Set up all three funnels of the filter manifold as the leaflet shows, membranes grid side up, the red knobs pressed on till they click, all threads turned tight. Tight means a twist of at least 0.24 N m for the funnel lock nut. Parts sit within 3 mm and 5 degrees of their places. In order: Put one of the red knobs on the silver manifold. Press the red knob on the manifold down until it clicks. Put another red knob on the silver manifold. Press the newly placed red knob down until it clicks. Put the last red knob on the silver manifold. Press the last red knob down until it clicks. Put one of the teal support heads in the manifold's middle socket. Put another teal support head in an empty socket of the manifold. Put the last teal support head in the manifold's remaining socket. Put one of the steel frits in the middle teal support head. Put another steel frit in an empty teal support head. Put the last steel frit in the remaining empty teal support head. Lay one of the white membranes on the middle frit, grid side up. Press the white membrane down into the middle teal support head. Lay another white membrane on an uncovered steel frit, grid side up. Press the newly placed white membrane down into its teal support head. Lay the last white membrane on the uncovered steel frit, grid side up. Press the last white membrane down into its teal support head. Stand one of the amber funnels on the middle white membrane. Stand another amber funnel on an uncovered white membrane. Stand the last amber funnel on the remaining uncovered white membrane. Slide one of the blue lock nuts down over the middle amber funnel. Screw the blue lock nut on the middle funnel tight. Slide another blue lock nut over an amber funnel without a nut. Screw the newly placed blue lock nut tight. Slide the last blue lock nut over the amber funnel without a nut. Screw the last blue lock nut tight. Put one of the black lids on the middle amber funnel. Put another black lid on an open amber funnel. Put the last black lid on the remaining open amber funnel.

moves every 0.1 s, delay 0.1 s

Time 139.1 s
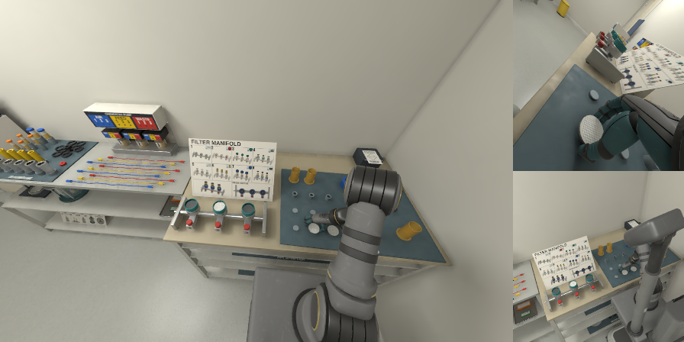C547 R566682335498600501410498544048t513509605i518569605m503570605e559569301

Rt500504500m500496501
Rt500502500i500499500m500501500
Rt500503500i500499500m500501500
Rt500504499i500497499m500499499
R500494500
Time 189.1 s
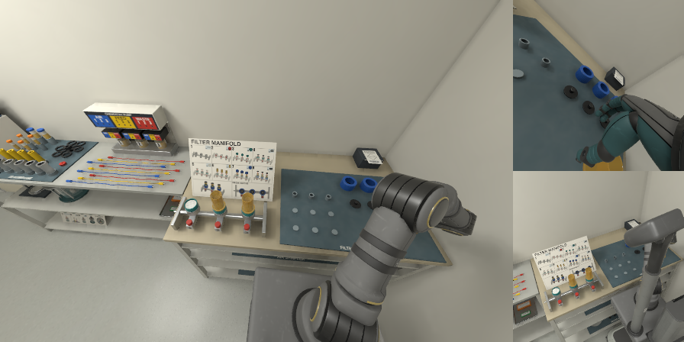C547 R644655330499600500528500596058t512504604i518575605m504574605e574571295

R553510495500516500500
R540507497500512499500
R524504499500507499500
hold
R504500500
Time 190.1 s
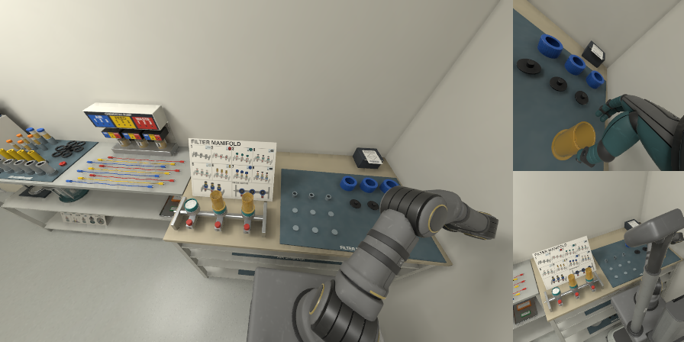C547 R663658329499600500546501589058t512504604i518575605m504574605e583579296

hold
hold
hold
R499500500
hold
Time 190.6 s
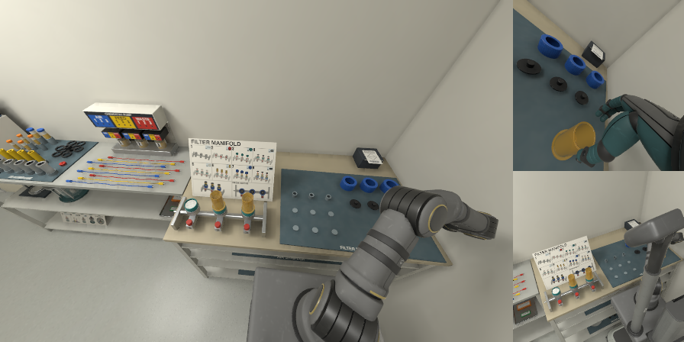C547 R663658329499600500546501589058t512504604i518575605m504574605e583579296

hold
R499499501
hold
hold
R500500500
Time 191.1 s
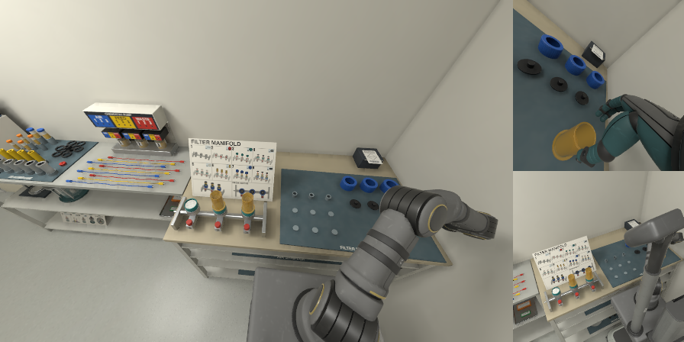C547 R662658329499600500546501589058t512504604i518575605m504574605e582579296

R500504499
R500511499
R500518499
R500524499
R500525499
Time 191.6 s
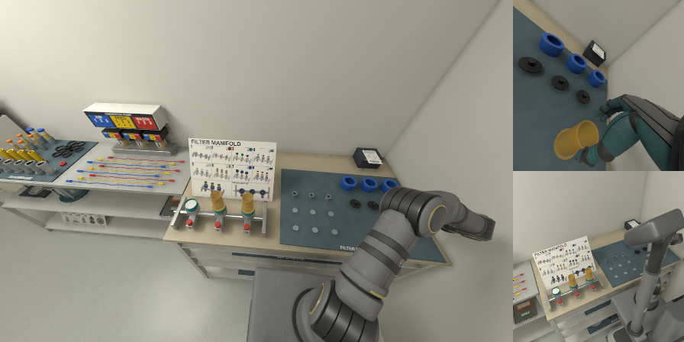C547 R662663328499600500545501589058t512504604i518575605m504574605e584581296

R500524500
R500518500
hold
hold
hold
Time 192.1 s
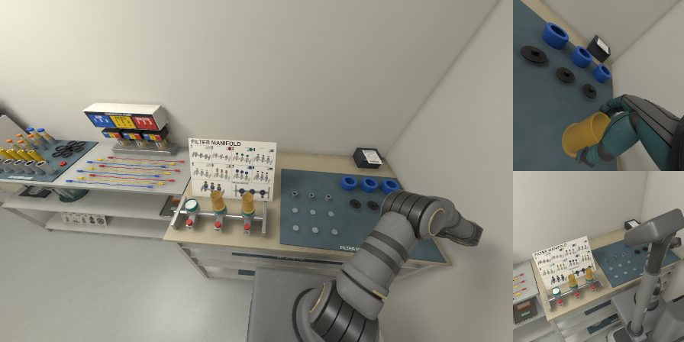C547 R662670328499600500546501589058t512504604i518575605m504574605e586584297

hold
Rt500506500i500494500m500494500
R500500500t500511500i500489500m500489500
Rt501504500i500497500m500499500
Ri500499500m500499500
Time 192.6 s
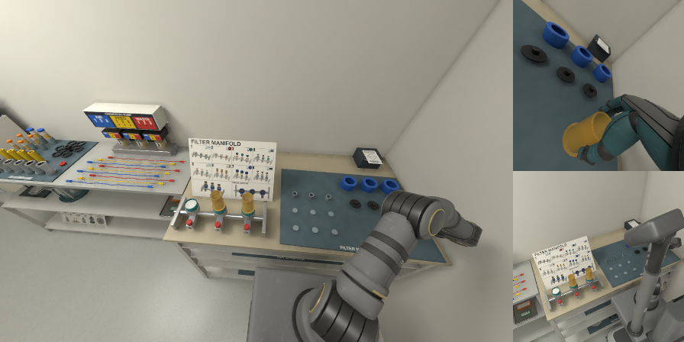C547 R662670328499600500546501589044t512511605i518567605m504567606e586584297

Rt500499500i500499500m500499500
Rt500504500i500496500m500496500
Rt500509499i500494499m500496499
Rt500504500i500499500m500497500
Ri500498500m500499500
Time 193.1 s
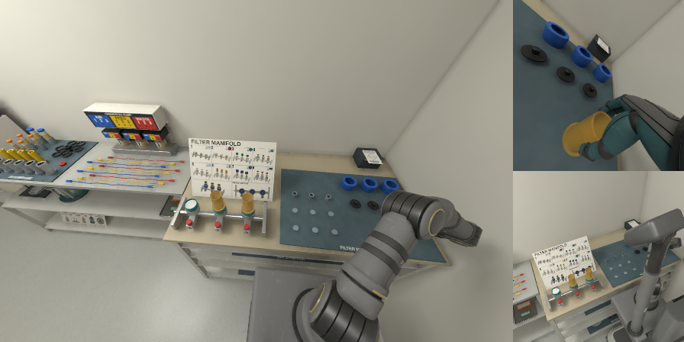C547 R662670328499600500546501589042t513512604i518566605m504566605e586584297

Rt500506500i499495500m500497500
R499494500t500508499i499494499m500497499
R499483500t501509499i500493499m500496499e493492501
R496467501e487484500
R492450502e480475499
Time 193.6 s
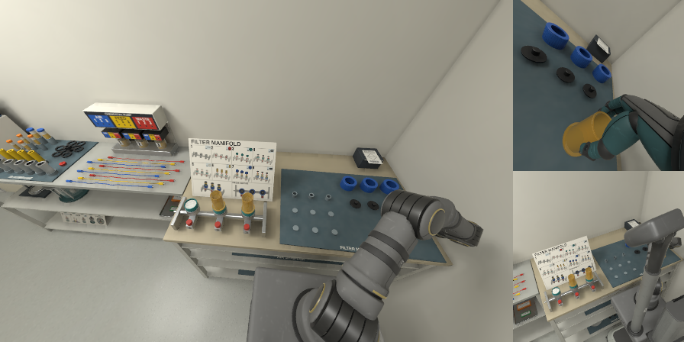C547 R662667328499600500546501589041t513512605i518565605m504565605e584582297

R484440503500499500500t500509499
R475436504500497500500
R465439506500495500500
R456445508500494500500
R448452509500493500500
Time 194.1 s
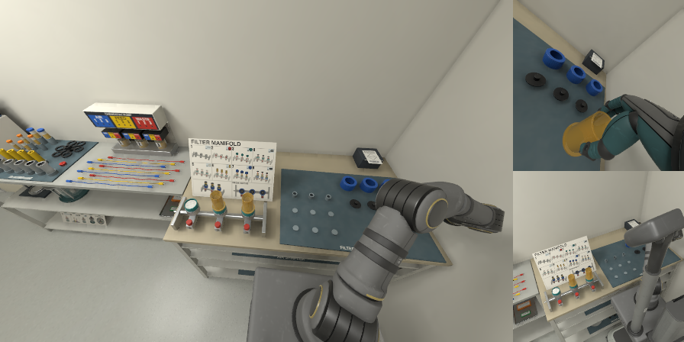C547 R652642330500600500542500591041t513512605i518565605m504565605e571567293

R442459510500493500500e454464477
R438466510500492501500
R434473511500492501500
R432479512500491501500
R430483512500491501500
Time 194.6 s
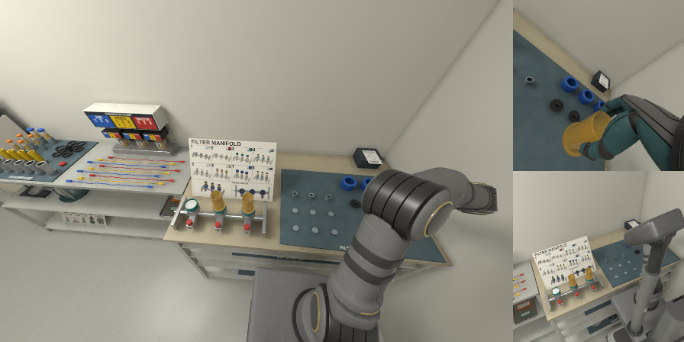C547 R630629333500600500533500594041t513512605i518565605m504565605e554553280

R430487512499491500500
R429491512499491501500
R429493512499491501500
R429494512500491501500
R430493511500491500500
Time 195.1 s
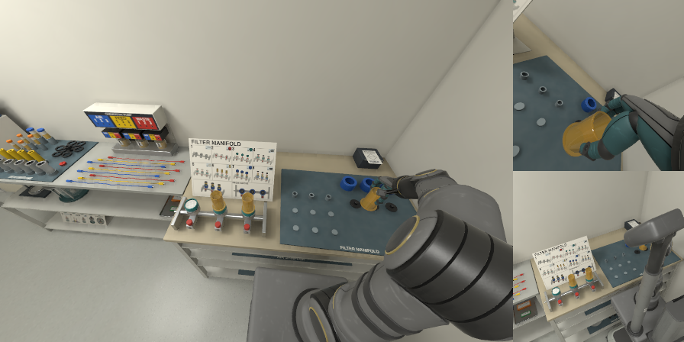C547 R601624338499600499521501598041t513512605i518565605m504565605e552548254

R430493511500491500500
R430493510500491500500
R429494510500491500500
R429494509500491500500
R429495509500491500500
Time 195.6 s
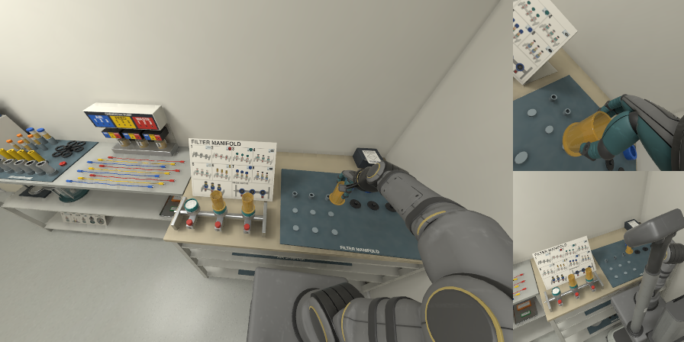C547 R569622343501600500508500600041t513512605i518565605m504565605e552548245

R428495508500491501500
R429495508500491501500
R441495506500493501500
R463497504
R484498502500498501500
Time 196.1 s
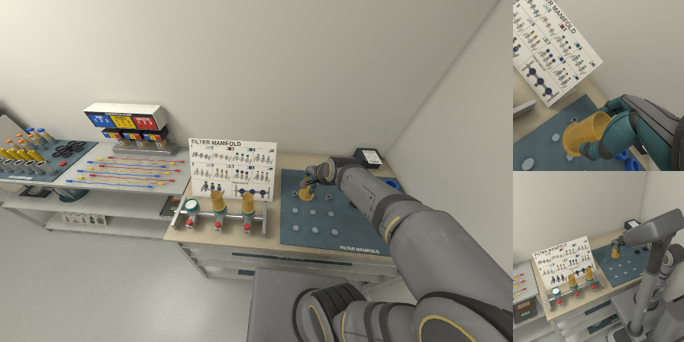C547 R544620345501600500497500600041t513512605i518565605m504565605e549548245

R496499501
hold
hold
hold
hold
